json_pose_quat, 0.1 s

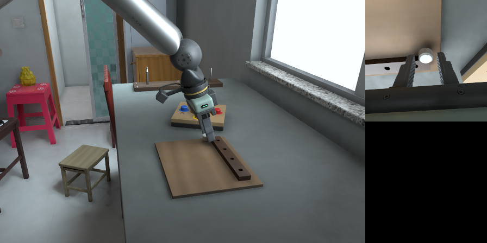R 660 -58 34, 28 -10 -95, 35 94 0, 34. Base. Camera 187 -629 383, 52 76 -39, 83 -56 1
{"arm": {"position": [0.660, -0.058, 0.034], "rotation": [0.150, 0.175, 0.973, -0.026], "gripper": 0.034}, "base": [0.000, 0.000, 0.000]}

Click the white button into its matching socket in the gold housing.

{"arm": {"gripper": 0.013}}
